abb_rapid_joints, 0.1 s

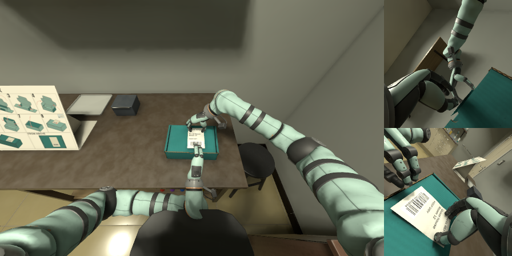R joints 59 33 -47 88 100 -79 -8, 502 -21 83, 1 1 -100, 13 99 1, 42, tips 13 12 104, 18 67 105, 3 67 105. L joints 35 16 -84 107 -39 -115 120, 387 -20 99, 93 5 -38, -38 9 -92, 17, tips 12 -24 104, 18 -54 105, 3 -54 105. Torso joints 245. Base. Head 0 45. Camera 135 -1 564, 62 0 -79, 0 -100 0
T_ROB_R: MoveAbsJ [59.0,32.7,-46.5,87.8,100.0,-79.3,-8.1], vmax, fine, tool0;
T_ROB_R: g_MoveTo 42.4;
T_ROB_R: Set_thumb [12.6,11.6,104.2];
T_ROB_R: Set_index [17.7,66.7,105.1];
T_ROB_R: Set_middle [3.3,66.5,104.8];
T_ROB_L: MoveAbsJ [34.5,16.3,-84.1,106.9,-39.3,-114.8,119.8], vmax, fine, tool0;
T_ROB_L: g_MoveTo 17.3;
T_ROB_L: Set_thumb [12.4,-24.4,104.3];
T_ROB_L: Set_index [17.7,-54.3,105.4];
T_ROB_L: Set_middle [3.3,-54.3,105.1];
Set_torso [244.6];
Set_base [0.0,0.0,0.0];
Set_head [0.1,44.7];

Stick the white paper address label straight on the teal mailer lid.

T_ROB_R: MoveAbsJ [58.7,32.3,-46.8,86.9,99.9,-79.2,-8.7], vmax, fine, tool0;
T_ROB_R: g_MoveTo 42.7;
T_ROB_R: Set_thumb [12.6,13.5,105.2];
T_ROB_R: Set_index [17.7,66.4,105.0];
T_ROB_R: Set_middle [3.3,70.4,107.8];
T_ROB_L: MoveAbsJ [34.4,16.2,-84.2,107.0,-39.4,-114.9,119.7], vmax, fine, tool0;
T_ROB_L: g_MoveTo 17.4;
T_ROB_L: Set_thumb [12.5,-23.7,104.3];
T_ROB_L: Set_index [17.8,-54.4,105.4];
T_ROB_L: Set_middle [3.3,-53.7,105.2];
Set_base [0.1,-0.1,0.0];
Set_head [0.0,44.7];
